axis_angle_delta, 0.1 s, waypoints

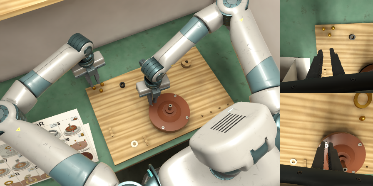R 446 -8 113, 0 0 -100, -9 -100 0, 11. L 607 199 178, 0 0 -100, 11 -99 0, 21. Base. Camera 21 214 1128, 42 -16 -89, -41 -91 -3

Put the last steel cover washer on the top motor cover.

right position: 0.0 0.0 -2.1; rotation: -0.32 -0.90 -0.30 0.2; gripper: 1.0
left position: 0.0 0.0 -0.1
base: 0.0 0.0 0.0
